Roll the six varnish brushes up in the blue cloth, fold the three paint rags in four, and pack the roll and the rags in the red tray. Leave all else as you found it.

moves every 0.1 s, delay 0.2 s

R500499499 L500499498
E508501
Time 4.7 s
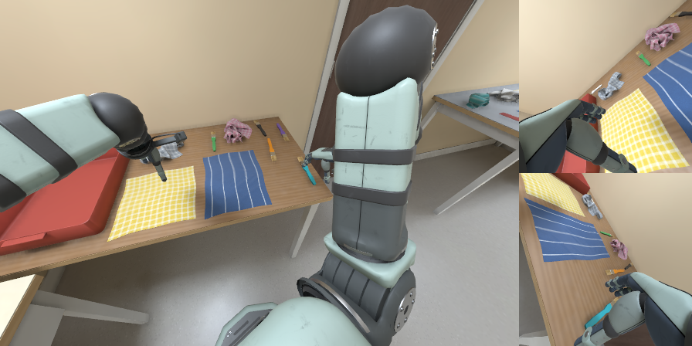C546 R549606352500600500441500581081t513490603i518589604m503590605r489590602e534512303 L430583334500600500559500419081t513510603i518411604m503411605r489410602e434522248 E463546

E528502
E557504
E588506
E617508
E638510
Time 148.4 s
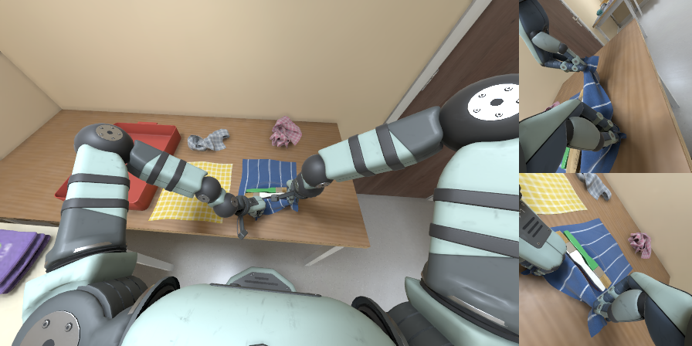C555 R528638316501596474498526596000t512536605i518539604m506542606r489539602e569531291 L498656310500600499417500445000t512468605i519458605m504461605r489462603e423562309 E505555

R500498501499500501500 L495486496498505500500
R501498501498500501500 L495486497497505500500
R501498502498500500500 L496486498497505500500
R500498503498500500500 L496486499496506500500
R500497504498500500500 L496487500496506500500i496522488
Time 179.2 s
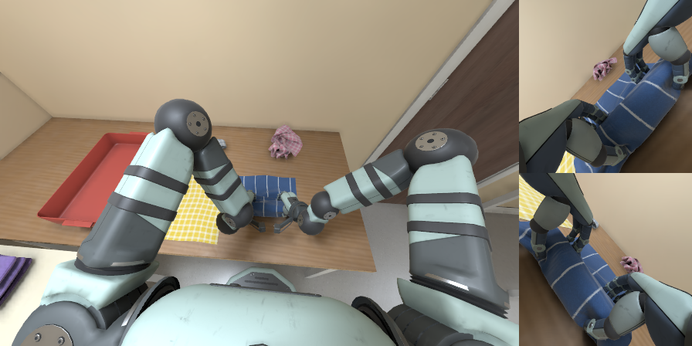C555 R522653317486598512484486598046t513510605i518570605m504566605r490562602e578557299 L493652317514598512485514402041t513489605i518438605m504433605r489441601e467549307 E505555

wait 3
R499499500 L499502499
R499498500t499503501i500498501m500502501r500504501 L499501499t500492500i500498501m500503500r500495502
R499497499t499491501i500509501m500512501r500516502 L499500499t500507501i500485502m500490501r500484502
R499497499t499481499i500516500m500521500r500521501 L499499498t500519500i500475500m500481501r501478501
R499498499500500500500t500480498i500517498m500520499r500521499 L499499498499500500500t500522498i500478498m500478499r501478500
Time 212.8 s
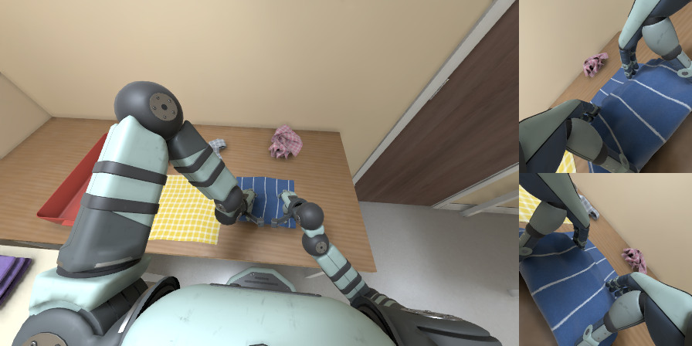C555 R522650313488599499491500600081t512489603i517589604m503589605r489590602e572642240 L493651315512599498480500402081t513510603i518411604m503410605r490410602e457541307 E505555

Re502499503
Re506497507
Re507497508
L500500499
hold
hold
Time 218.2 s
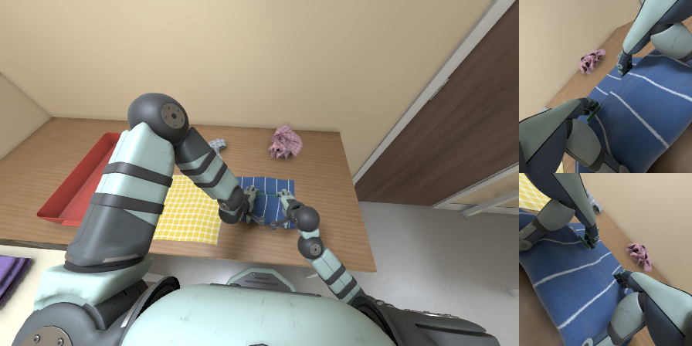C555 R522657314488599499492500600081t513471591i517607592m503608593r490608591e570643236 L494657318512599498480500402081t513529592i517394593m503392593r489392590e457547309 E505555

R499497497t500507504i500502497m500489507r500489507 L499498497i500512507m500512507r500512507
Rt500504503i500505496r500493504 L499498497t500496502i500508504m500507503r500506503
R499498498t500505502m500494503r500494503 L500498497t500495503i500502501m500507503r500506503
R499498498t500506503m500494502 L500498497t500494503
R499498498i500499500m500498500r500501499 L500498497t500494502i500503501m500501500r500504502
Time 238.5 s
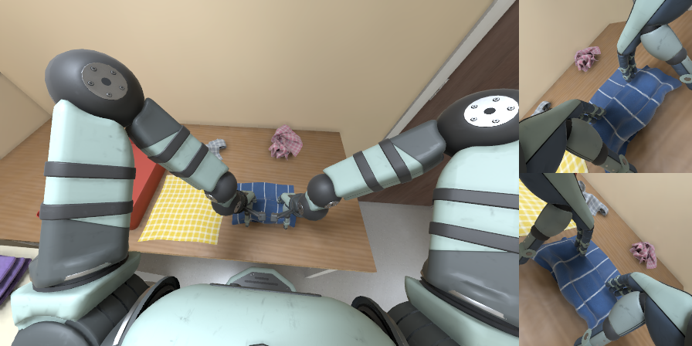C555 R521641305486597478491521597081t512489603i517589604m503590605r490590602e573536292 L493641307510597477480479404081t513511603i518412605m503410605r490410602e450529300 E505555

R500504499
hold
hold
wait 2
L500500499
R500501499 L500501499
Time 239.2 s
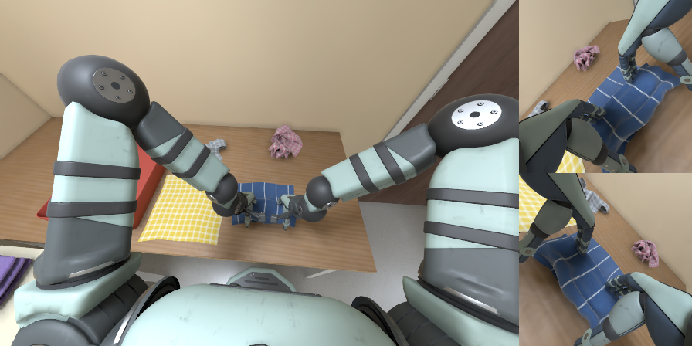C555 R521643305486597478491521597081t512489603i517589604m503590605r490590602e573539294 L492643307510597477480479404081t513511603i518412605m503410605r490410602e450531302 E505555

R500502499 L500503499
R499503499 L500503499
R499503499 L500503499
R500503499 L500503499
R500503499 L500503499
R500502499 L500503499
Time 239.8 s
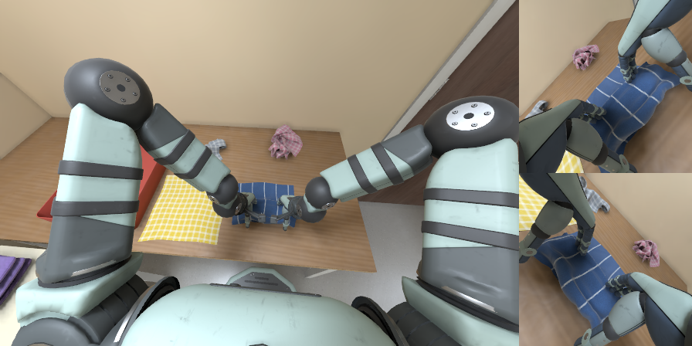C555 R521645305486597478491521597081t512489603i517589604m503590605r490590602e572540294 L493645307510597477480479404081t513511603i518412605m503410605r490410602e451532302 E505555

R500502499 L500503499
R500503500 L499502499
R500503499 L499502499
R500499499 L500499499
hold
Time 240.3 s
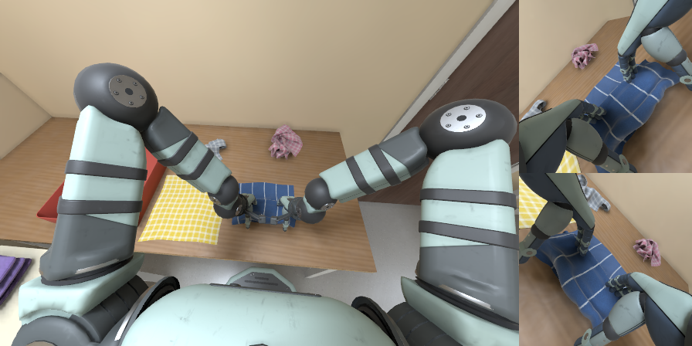C555 R521646305486597478491521597081t512489603i517589604m503589605r490590602e572541295 L493646307510597477480479404081t513511603i518412605m503410605r490410602e451534303 E505555

L500499499
hold
hold
hold
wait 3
R499500499 L500500499
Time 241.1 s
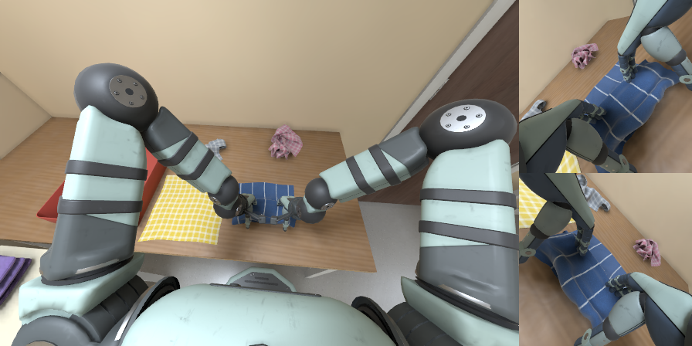C555 R521646305486597478491521597081t512489603i517589604m503589605r490590602e572541295 L493646307510597477480479404081t513511603i518412605m503410605r490410602e451534303 E505555

R499501498 L500501499
hold
L500501499
R500501499m501501500
L500501498
R500500499
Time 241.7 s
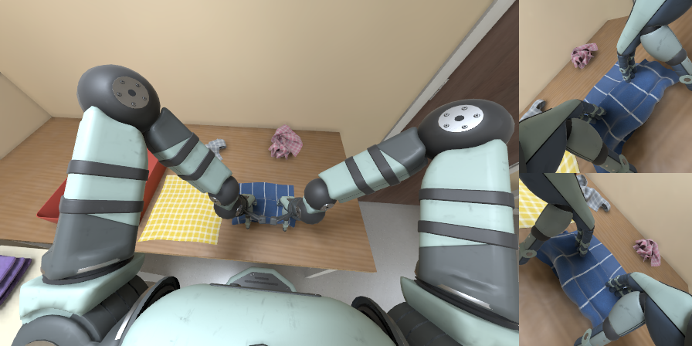C555 R521646305486597479491520598081t512489603i517589604m503590605r490590602e572541295 L493647307510597477480479404081t513511603i518412605m503410605r490410602e452534304 E505555

hold
L500501499
hold
hold
hold
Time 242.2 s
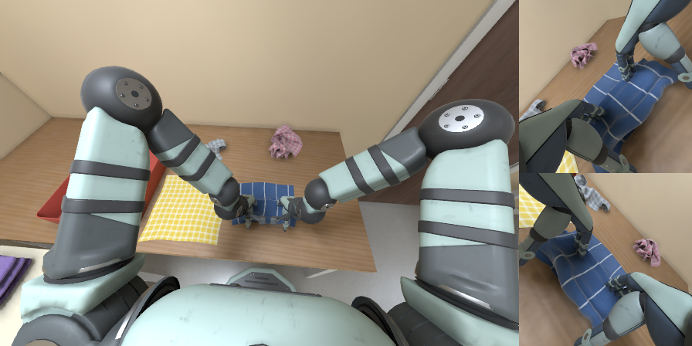C555 R521646305486597479491520598081t512489603i517589604m504590605r490590602e572541295 L493648307510597477480479404081t513511603i518412605m503410605r490410602e452535304 E505555

Rm500499500
Rm499499500 L500500499
hold
hold
L500501499
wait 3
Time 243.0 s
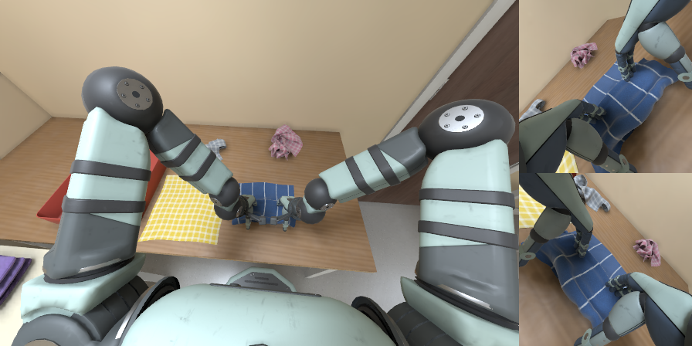C555 R521646305486597479491520598081t512489603i517589604m503590605r490590602e572541295 L493648307510597477480479404081t513511603i518412605m503410605r490410602e452535304 E505555

hold
hold
Rm499499501
L500501498
hold
L500500499
hold
R500500499
L500501499m501500500
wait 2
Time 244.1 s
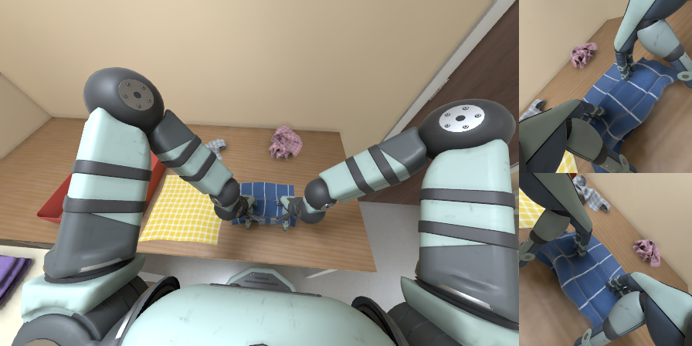C555 R521646305486597479491520598081t512489603i517589604m503590605r490590602e572541295 L493648307510597477480480404081t513511603i518412605m503410605r490410602e452535304 E505555

hold
hold
Rm500499500 Lm500501500
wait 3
L500501498
Lm499500500
L500500499
hold
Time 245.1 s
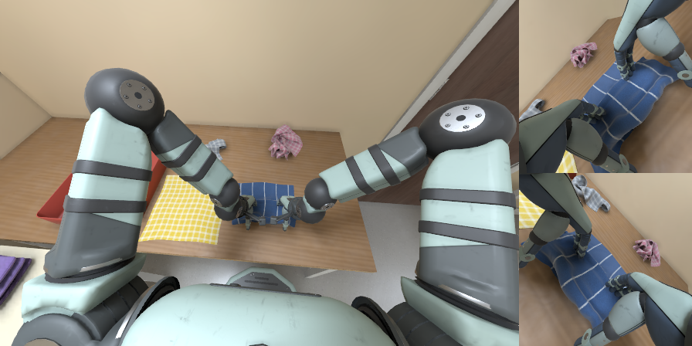C555 R521646305486597479491520598081t512489603i517589604m504590605r490590602e572541295 L493648306510597477480480404081t513511603i518412605m504411605r490410602e453536304 E505555

R500500499
R500500500 L500501500
R500500502m499499501 L501501502m500500501
R501500503 L501500503
R501500504 L500500504
R500500504 L500501504
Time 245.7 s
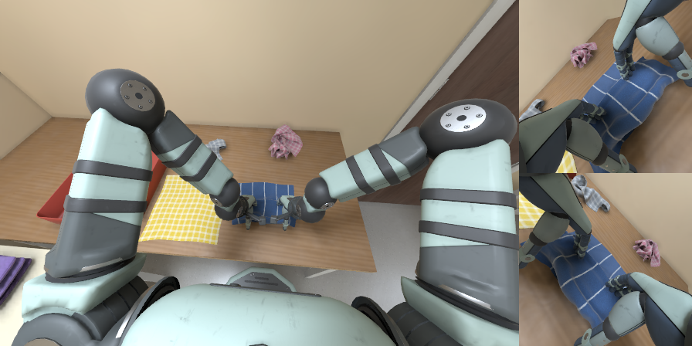C555 R521646306486597479491520597081t512489603i517589604m503589605r490590602e572541295 L493649307510597477480480404081t513511603i518412605m503411605r490410602e452536305 E505555

R500500504 L500501504m500498500
R500500504 L500501503
R500500503m500502499 L501501503
R500500503 L501501503m500497499
R500500503m500503499 L500501503
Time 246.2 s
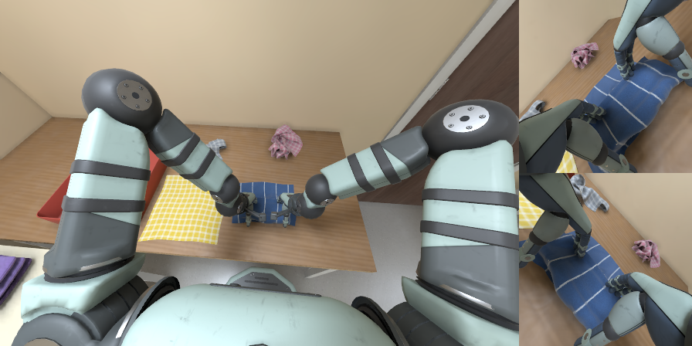C555 R521646308486597478491520597081t512489603i517589604m503588606r490590602e573541295 L493648310510597478480480404081t513511603i518412605m503412606r490410602e451536305 E505555

R500500503 L500501503m500496499
R500500503 L500501503
R500501503m500502500 L500502502
R500502502 L500503502
R500503502500500500500 L500503501m500499501
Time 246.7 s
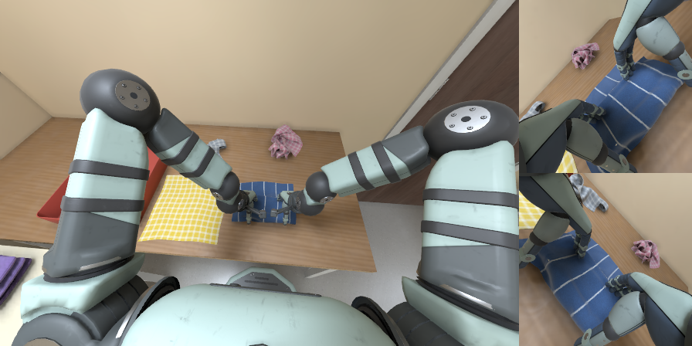C555 R521646310486597478491520597081t512489603i517589604m503589605r490590602e574542295 L493648312510597478480480404081t513511603i518412605m503410605r490410602e450536305 E505555

R500504502m500502500 L500504501
R500504501r500498501 L500505501
R500499499500500500500m501501500r500497501 L500500498500500500500m501503502
Rm500499500r500499500 L500497497500500500500m501504501
R499498497m500499500 Lm500503500
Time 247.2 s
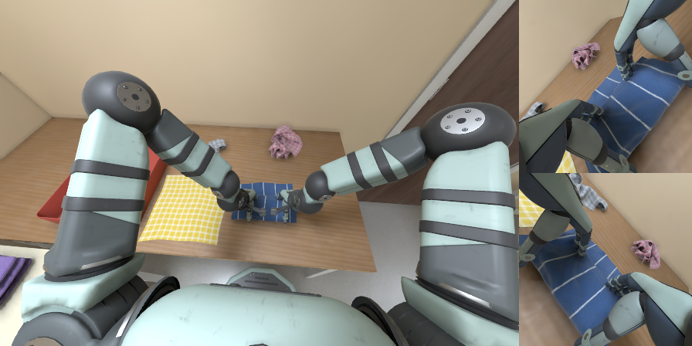C555 R521647312486597479491520598081t512489603i517589604m503591605r490591602e574543295 L493650313510597478480480404081t513511603i518412605m503407605r490410602e450537305 E505555

Rm500499500
hold
hold
hold
R500499499 L500499499
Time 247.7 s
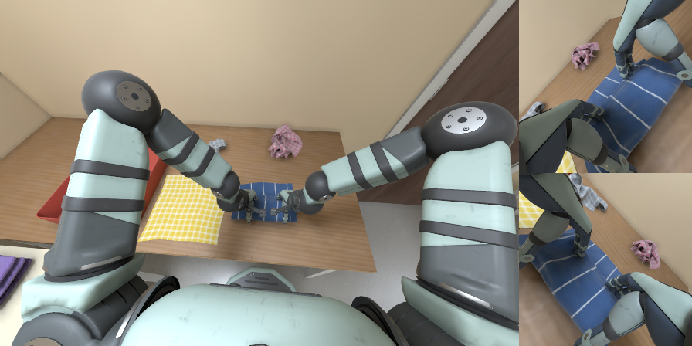C555 R521647311486597479491520598081t512489603i517589604m503590605r490590602e574542295 L493649313510597478480480404081t513511603i518412605m504411605r490410602e450537305 E505555

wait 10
R500496499 L500496499
R500492500 L500491499
R500490501 L500488500
R500490500 L500488501
R500490500 L500488501
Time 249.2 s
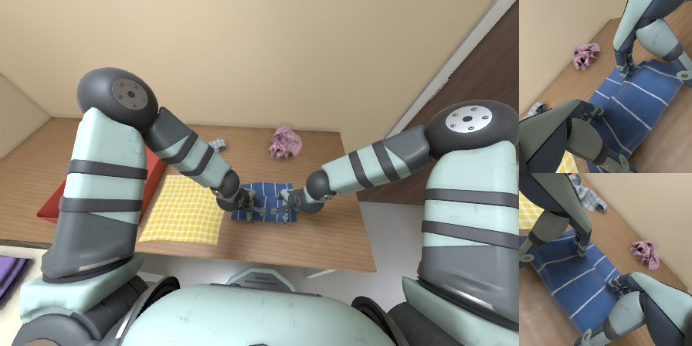C555 R521645312486597479491520598081t512489603i517589604m503590605r490590602e574541294 L493647312510597478480480404081t513511603i518412605m503411605r490410602e450535304 E505555

R500491501 L500489501
R500494501 L500493500
hold
hold
hold
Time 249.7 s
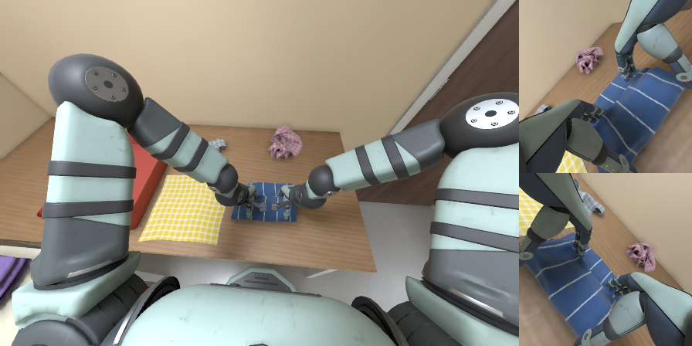C555 R521641313486597479491520598081t512489603i517589604m503590605r490590602e575537292 L493642314510597478480480404081t513511603i518412605m503411605r490410602e448530301 E505555

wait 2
Li499499499m500510501r500506501
Li497499499m500537489r500529498
Li496499499m501549469r501552478
Li496497499m502538462r502546460
Lm501516471r501525458
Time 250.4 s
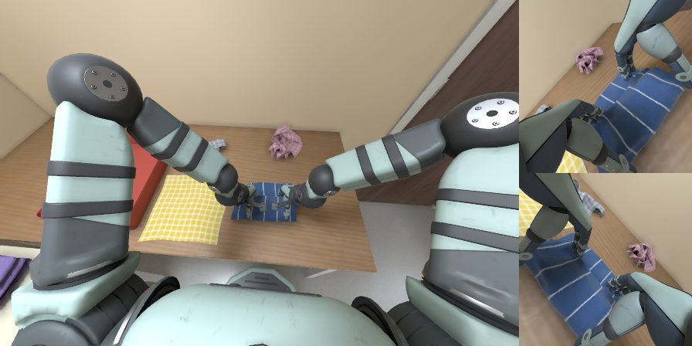C555 R521641313486597479491520598081t512489603i517589604m503590605r490590602e575537292 L493642313510597478480480404078t513511603i516414605m503426605r490420603e448530301 E505555

Lm501504487
Lm500502494
Lm500500496r500500496
hold
hold
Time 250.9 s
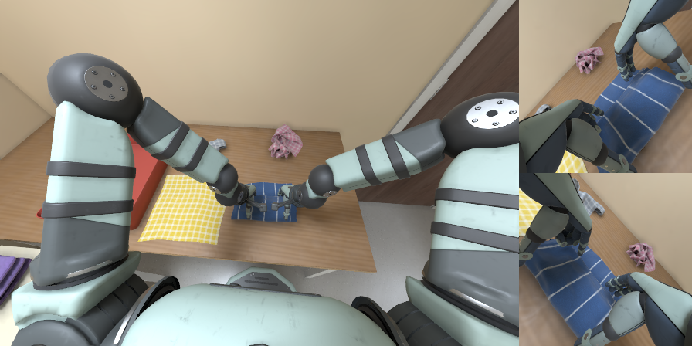C555 R521641313486597479491520598081t512489603i517589604m503590605r490590602e575537292 L493642313510597478480480404061t512511603i513411604m505464565r491466557e448530301 E505555

Ri499500500m500491500r500497501
Ri498500500m500470494r499480500
Ri496500500m501453476r501451484
Rm502459464r502450462
Rm502478468r502469455
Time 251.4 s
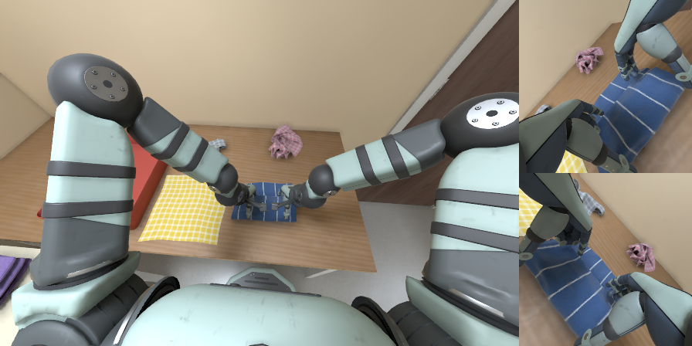C555 R521641313486597479491520598078t512489603i516589604m503569603r489576603e575537292 L493642313510597478480480404061t512511603i513411604m505463562r491466555e448530301 E505555

Rm501493482r501491473
Rr501499490
Rm500499495r500500495
R500499500500498500500t500507502i499498501r500500496 L499499501500502500500t500498501i500507502
R503499504500494500500t500511501i499494501 L495498505500506499500t500494501i500510501
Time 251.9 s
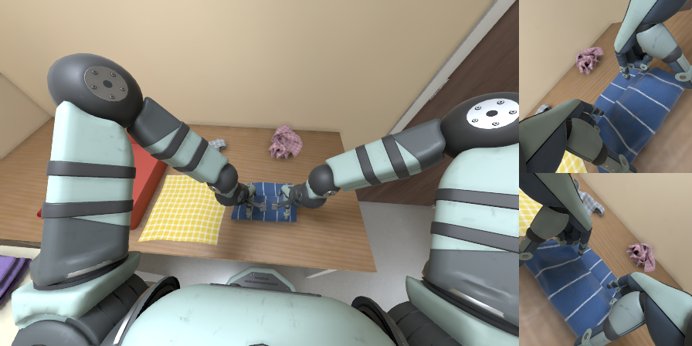C555 R521641313486597479491520598061t512489603i513589604m505537566r492534559e575537292 L493642313510597478480480404061t512511603i513411604m505463562r491466555e448530301 E505555

R505499509501490500500t500513501i500491501 L491498510500510499500t500491501i500512501
R506499511501488501500t500512500i500491501 L490498512501513499500t500489501i500511500
R507499512501487501500t500511500i500491500 L489497512501514499500t500491500i500511500
R507499512502486501500t500511500i500491500 L489497512501514500500t500494499i500511500
R506499512502485501500t500506500i500490500 L489498513502515500500t500495499i500505500
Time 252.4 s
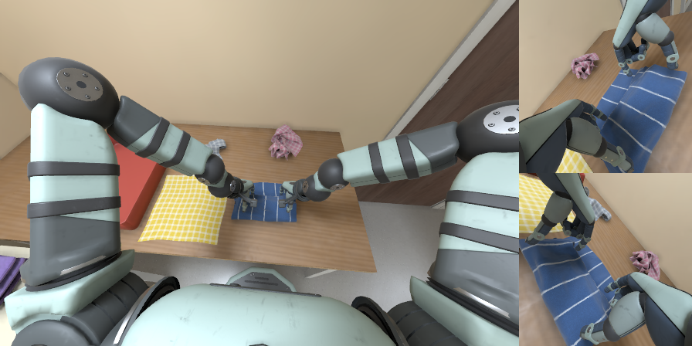C555 R524640317489597478476519595040t513504605i513578606m505536562r492534555e581539290 L490641318508597477464481409043t513500606i513426605m505463562r491466555e439531301 E505555

R506499512502484500500t500504500i500491500 L490499513502516499500t500493500i500505500
R506499512501483500500t500502500i500492500 L491499512501516499500t500490500i500504500
R505499512501483501500t500502500i500497500 L492499512501517499500t500494500i500501500
R504499512502483501500t500503500i500497500 L493499512501517499500t501492499i501511498m500500499r500500499
R503499512502483501500t500504500i500493499 L496499512501517499500t500501500i500501500m500501500r501500500
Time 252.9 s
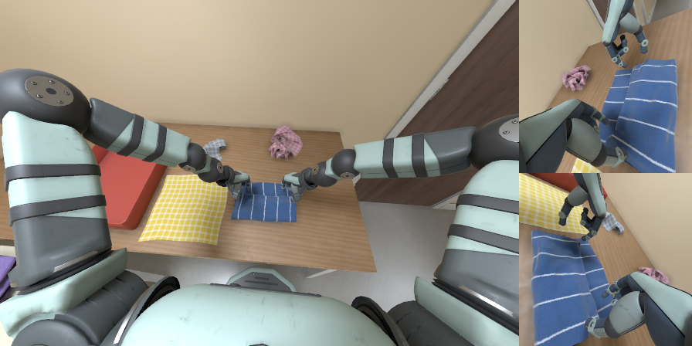C555 R527640324495597478448517584025t512513605i513564606m505536562r492534555e588541288 L484641326502597477439483422027t513489605i513436605m505463562r491466555e427534300 E505555

R502500511501482502500t500499500i500498500 L498500510501517498500t500498500
R501501511500482503500t500501500 L499500509500517497500m500500501r500500501
R501501511500483504500i500502500 L500501510499517497500t500497500
R501502511500483504500t500501500e497513507 L500502510499516496500
R501504509499483504500e495515509 L500503508498516496500
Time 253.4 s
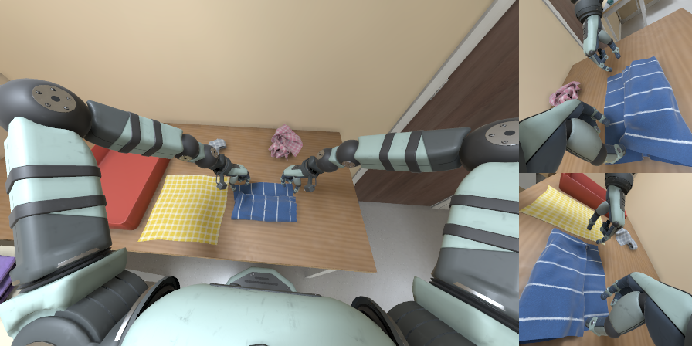C555 R529641331498598478423512562021t512515605i513562606m505536562r492534555e589544289 L482641332499598478417487446022t513486605i513437605m505464562r492466556e423537301 E505555

R500504509499484504500 L500504508498515497500
R499504509500485504500 L500505507499515497500
R499505507500485504500 L500505506499514496500
R499505506499485503500 L501505506499514496500
R500505506499487503500 L501506505499513497500
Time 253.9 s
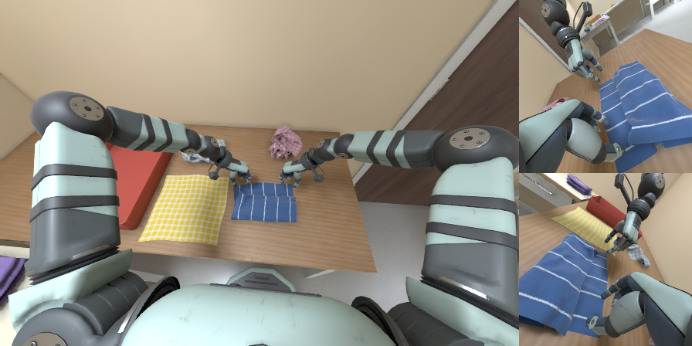C555 R529643336497597476407506535021t513516605i513562605m505536562r492534555e586551293 L482643337498597476404492474021t513484605i513437605m505463563r491466556e426544304 E505555

R499506506500488503500 L500506505499512497500
R499506505500488503500 L500505504499511497500
R499504504499490503500 L501504503499509498500
R499501501500494501500 L500502501500505499500
R500500499500498500500
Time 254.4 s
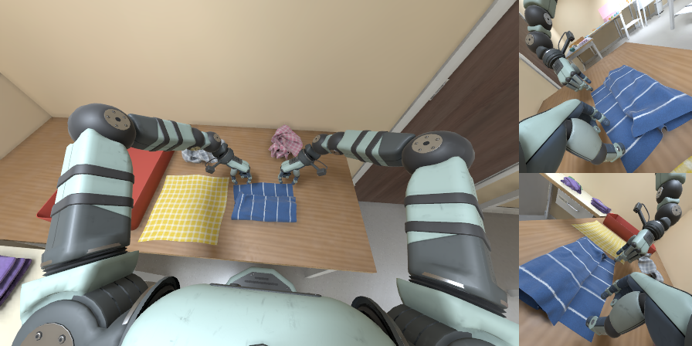C555 R528647340498597474401501511021t513516605i513562605m505536562r492534555e579558298 L483647340498596474400497497021t513484605i513437605m505463563r491466556e430552308 E505555

hold
R500499498
R500500499 L500500499
R499503502 L500503500500497500500
R498506503500499500500 L499506501500495499500
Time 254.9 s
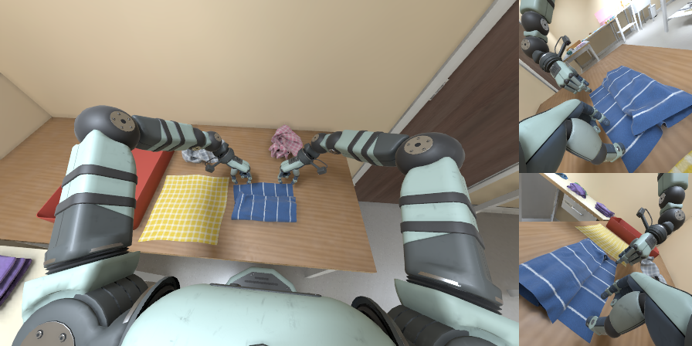C555 R528647340498596474400500508021t513516605i513562605m505536562r492534555e577560299 L483647340498597474400498500021t513484605i513437605m505463563r491466556e431553309 E505555

R497507503501498500500 L498507502500495499500
R497507503501497500500 L498506502500495499500
R498507503 L499506501500495499500
R499506502500499500500 L499506501500496500500
R499503501500499500500 L499503500501498500500
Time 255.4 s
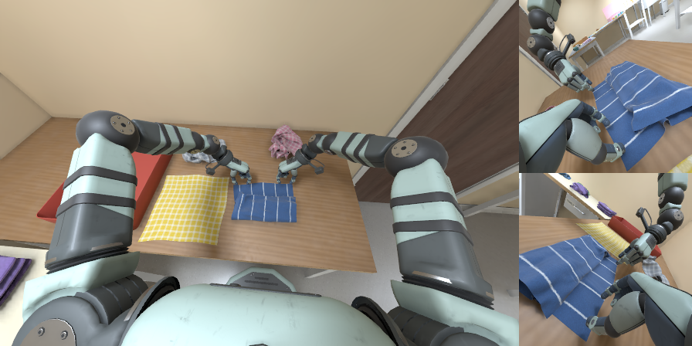C555 R527651343499597474400500505021t513516605i513562605m505536562r492534555e575563300 L482651342502596474400499492021t513484605i513437605m505463563r491466556e429556309 E505555

R500500499 L500500499
L500499499500500500500
hold
hold
hold
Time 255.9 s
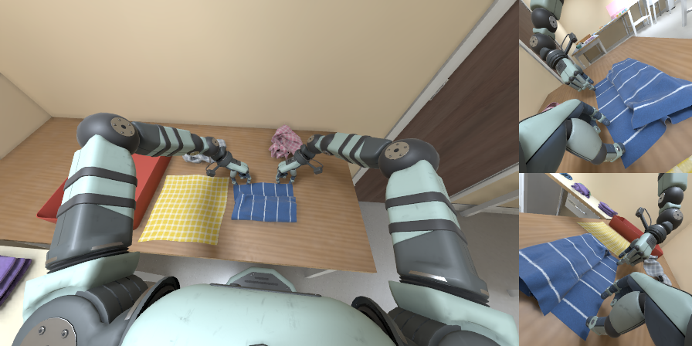C555 R527652343499597474400500504021t513516605i513562605m505536562r492534555e573565301 L482652342503597474401500489021t513484605i513437605m505463563r491466556e428557309 E505555

hold
R501500499
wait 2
R500502499 L500502498
R500504499 L500505499
R500506499500499500500 L501507499
R500506499 L501506499
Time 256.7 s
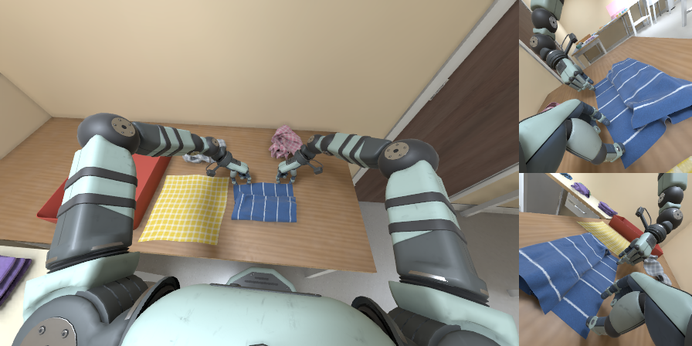C555 R527653343499597474400500504021t513516605i513562605m505536562r492534555e573566301 L482652342503597474401500489021t513484605i513437605m505463563r491466556e428557309 E505555

hold
L500500499
hold
hold
hold
R500501498 L500501498
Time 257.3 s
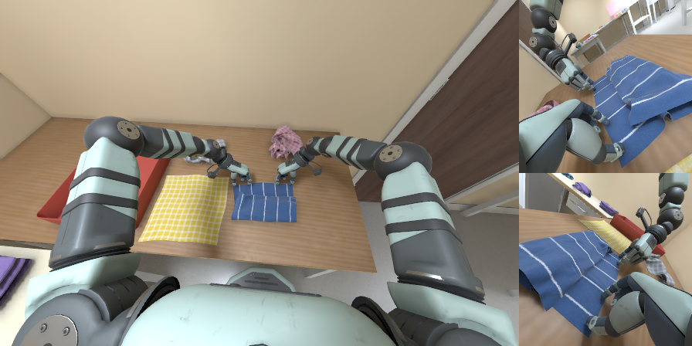C555 R527655343499597474400500503021t513516605i513562605m505536562r492534555e572568301 L482655342503597474401500489021t513484605i513437605m505463563r491466556e429559310 E505555

R500502498 L500502498
R500502498 L500503498
R500502498 L500503498
R500503498 L500503498
R500503498 L500504497
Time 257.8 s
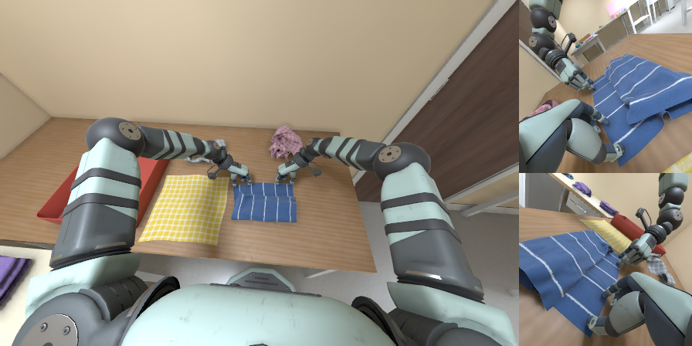C555 R527656343499597474400500503021t513516605i513562605m505536562r492534555e572568301 L482656342503597474401500489021t513484605i513437605m505463563r491466556e429560310 E505555

Li500501500
L500503498
L500503498500500499500
hold
Ri500501500 Lt499499500i499500500
Rt500501500
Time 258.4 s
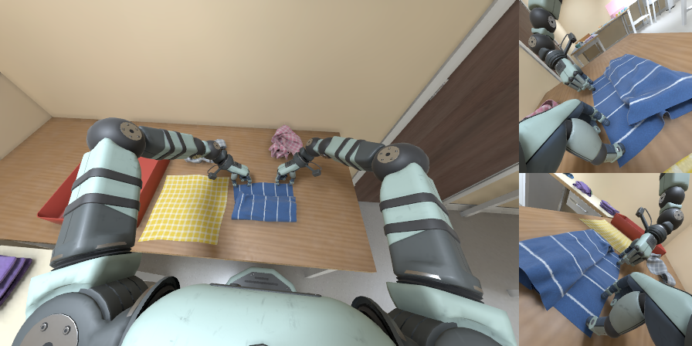C555 R527656344500597474400500503021t513516605i513562605m505536562r492534555e571569302 L482656342503597475401500489021t513485604i513438605m505463563r491466556e429560310 E505555

Rt500502500i500498500 Lt499498500i500502500
R499503497t500505500i500495500 L501503498t499495500i500505500
L502503498t500495500
R498503498t500505500i500494500 L503503498i500505500
R497503498t500506500i500494500 L503503499t500494500i500506500
R497503498i500494500 L503503499i500506500
R498502498t499506500i500494500 Lt499494500i500506500
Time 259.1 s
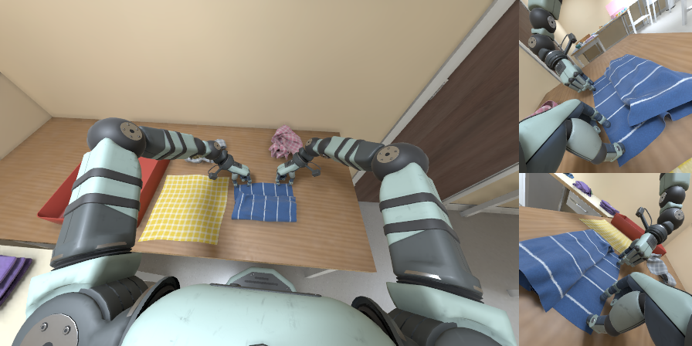C555 R526656344500597474400500503017t513518605i513557606m505536562r492534555e571569302 L483656342503597475401500489019t513484605i513442606m505464563r491466556e430560311 E505555

R498503498t499506500i500493500 L502503499t499494500i501507500
R498503499t499506500i501492500 L502503499t499493499i501507499
R498503499t499506499i501492499 L502503498t499493499i501508499
R499503498t499507500i501491499 L502503498i501508499
R499503498i501491498 L502502499t499495500
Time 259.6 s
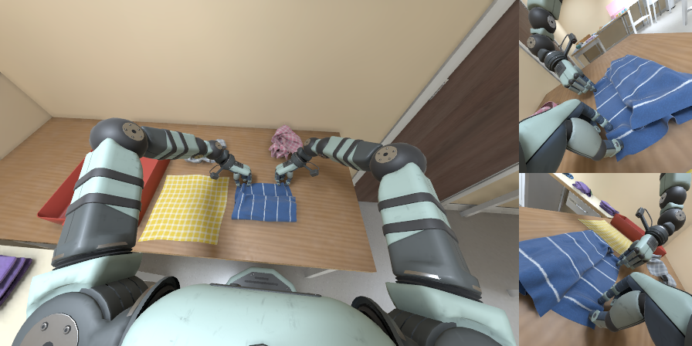C555 R525656344499597474400500503006t514525605i513550607m505536562r492534555e571569302 L484656343503597475401500489010t514478605i513448606m505463563r491466556e430561311 E505555

R499503498t499505499 L502503499t499496500i501507499
R498503498t499507499i501494498 L502503499t499496500i500506499
R497503498t499508499 L503503499t499494500
R497503498t499502499 L503503499t499493499i500504499
R498503498 L503503499t499492499i501503499
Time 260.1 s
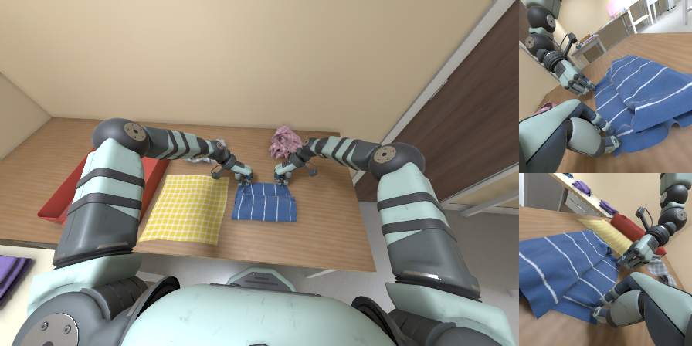C555 R524656344499597474400500503000t514529605i514542605m505536562r492534555e570569302 L486656343503597475401500489001t514474605i514457605m505463563r491466556e431561311 E505555

R498503498 Lt499492499
hold
Ri500499500 Lt500490497i501506498m500500499r500500499
R500503498t500515495i502491496m500500499r500500499 Lt501477491i503519491m500500497r500500498
Rt502527488i504479488m500500497r500500497 Lt503467482i506531481r500500497
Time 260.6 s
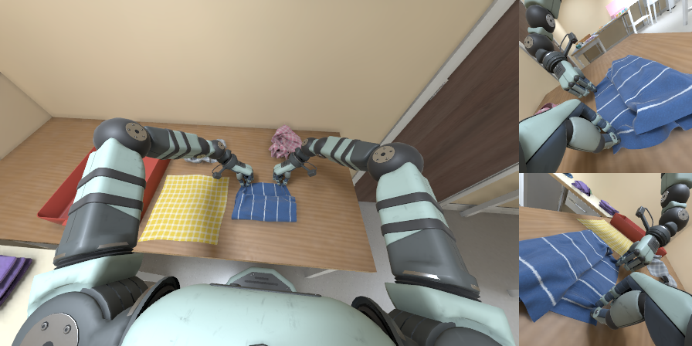C555 R523656344499597474400500503000t514528605i514541605m505536562r492534555e569569302 L486656343503597475401500489000t514470606i515458605m505463563r491466556e432561311 E505555

Rt504535481i507471479 Lt504463479i507533477m500500497
Rm500500497 Lm500500497r500500498
Rm500500497r500500498 Lr500500498
Rt504533482i507470480r500500498 Lm500500497r500500498
Rm500500497r500500498 Lr500500498
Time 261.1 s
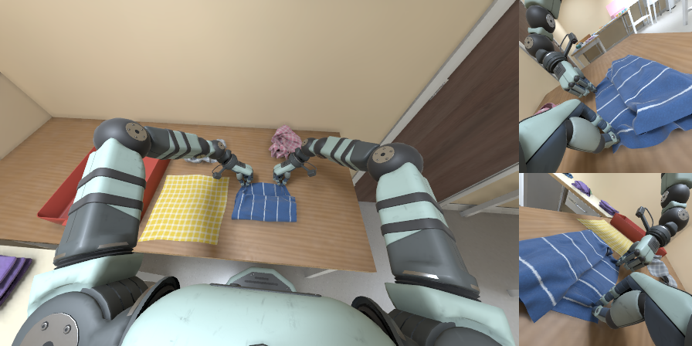C555 R523656344499597474400500503000t513531604i514541605m505536558r492534552e569569302 L486656343503597475401500489000t514470605i514459605m505463558r491466552e432561311 E505555

Rr500500498 Lt504463479m500500497r500500498
Rt504533482i507469479m500500497r500500498 Lr500500498
Rr500501498 L500502499m500500498r500499498
Rt505533482m500501498r500501498 Lm500499498r500499498
hold
Rr500501499 Lr500499499
Rm500501499r500501499
R501499498501500500500 L501500499501501501500r500499499
R502495497502501500500r500501499 L502496499502502501500
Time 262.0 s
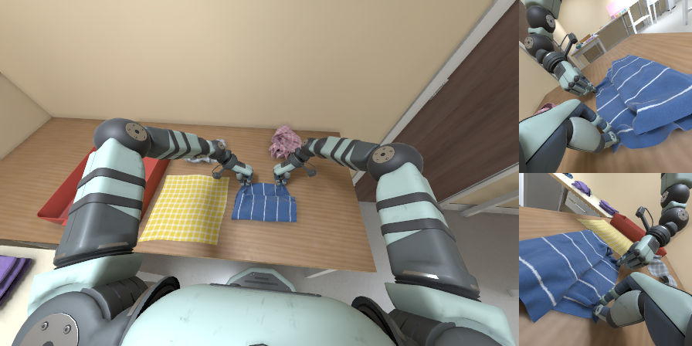C555 R523656344499597474400500503000t513532604i514541605m505537553r492535548e569569302 L486656343503597474401500489000t514470605i514459605m505462553r491465548e432561311 E505555

R502491497503502500500t504530485i506471482 L503492499503503501500
R502488497503502500500t502523490i504478488 L502489498503504501500t503470485i506527484
R502486497503501500500t502516494i503484493 L502488497503505501500t501478491i504519490m500500499r500499499
R502486497504501500500t502517494 L502488498504505501500t501480492i503517492
R501486496505501500500 L501488498504504500500
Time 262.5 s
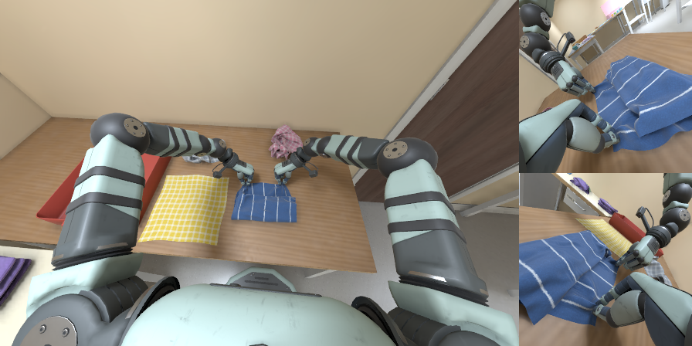C555 R523653343499598478400500505000t513532604i514542605m505538553r492536547e572564301 L487653342500598478400499494000t514470605i514459605m505462553r491464547e433557310 E505555

R500486496505501500500i503483492 L500488498505502500500r500500501
R500485494505501500500t502518493 L500487496506501500500m500500501
R500485492505500500500 L500486494506500500500
R499485491506500499500 L500486493506500500500
R499485491506500499500 L499486492506500499500
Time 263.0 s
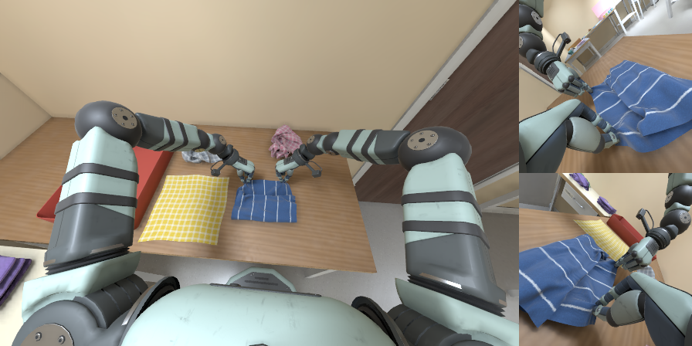C555 R524646341499599487400500507000t513532605i515542605m505538552r492536547e577555298 L487647342499599487400499500000t514470605i515458605m505462552r491463547e433550308 E505555

R499486490506500500500 L499487491506500499500
R500487489506500500500 L499488490506500500500
R500488489506500499500 L500489490506500500500
R499490488506500499500 L500490490506500499500
R499491487506500500500 L499490489506500499500
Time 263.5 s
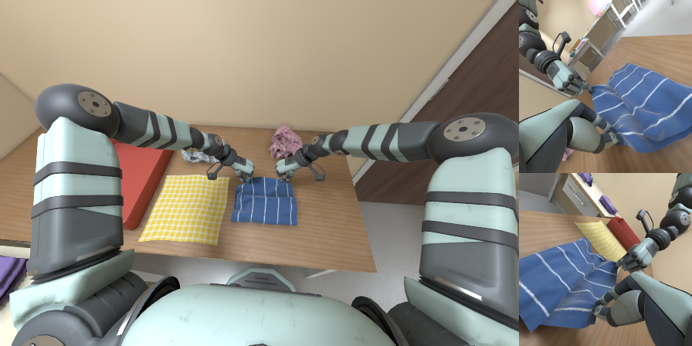C555 R523638337500600498400500507000t513532605i515542605m505538552r492536547e581545293 L487640338500600498400500499000t514470605i515458605m505462553r491463547e430540304 E505555

R499491487506500500500 L499491488506500500500
R499491487506500499500e507492492 L499492488506500500500
R499492487506500499500 L499493488506500500500
R499493486506500500500 L499493488505500499500
R499494487505500500500 L499494488505500499500
